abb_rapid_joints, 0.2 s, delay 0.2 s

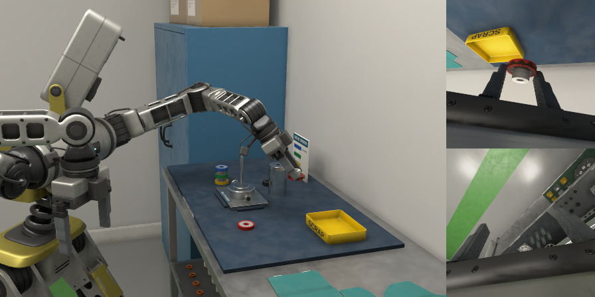R joints -9 121 26 116 -56 88 -145, 339 -319 1036, 0 0 -100, 0 100 0, 110. L joints 114 45 -109 89 -103 65 -126, 613 259 1008, 61 7 -79, -11 99 0, 44. Torso joints 331. Base. Camera 874 -999 1440, -34 90 -28, 93 36 0
T_ROB_R: MoveAbsJ [-9.3,121.5,25.6,116.1,-56.1,88.2,-144.7], vmax, fine, tool0;
T_ROB_R: g_MoveTo 110.0;
T_ROB_L: MoveAbsJ [114.1,45.1,-108.5,88.9,-102.9,65.0,-126.1], vmax, fine, tool0;
T_ROB_L: g_MoveTo 44.0;
Set_torso [331.1];
Set_base [0.0,0.0,0.0];

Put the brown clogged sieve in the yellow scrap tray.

T_ROB_L: MoveAbsJ [102.6,30.2,-106.3,63.6,-99.6,55.0,-139.5], vmax, fine, tool0;
T_ROB_L: g_MoveTo 34.1;
